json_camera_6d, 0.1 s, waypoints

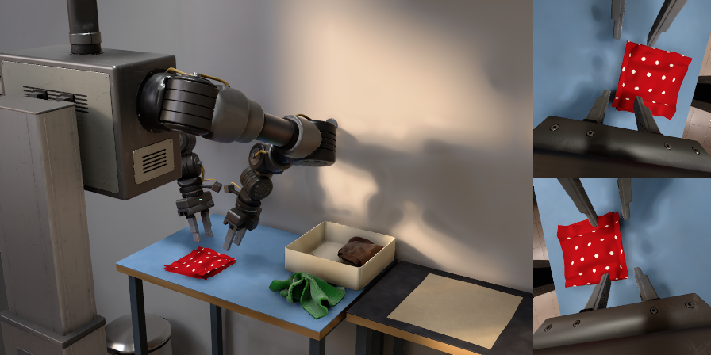R -97 187 1883, -34 83 44, 54 -21 82, 42. L -187 170 1939, 23 97 9, -57 21 -79, 42. Base. Camera 1640, -1 -95 -32
{"right": {"position": [-0.097, 0.187, 1.883], "rotation": [-0.772, -0.512, 0.376, 0.538, -0.213, 0.815], "gripper": 0.042}, "left": {"position": [-0.187, 0.170, 1.939], "rotation": [0.789, -0.130, -0.600, -0.570, 0.208, -0.795], "gripper": 0.042}, "base": [0.000, 0.000, 0.000]}

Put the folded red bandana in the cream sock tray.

{"right": {"position": [-0.101, 0.197, 1.884], "rotation": [-0.776, -0.514, 0.366, 0.529, -0.213, 0.821], "gripper": 0.042}, "left": {"position": [-0.188, 0.179, 1.943], "rotation": [0.789, -0.130, -0.600, -0.571, 0.205, -0.795], "gripper": 0.042}, "base": [0.000, 0.000, 0.000]}
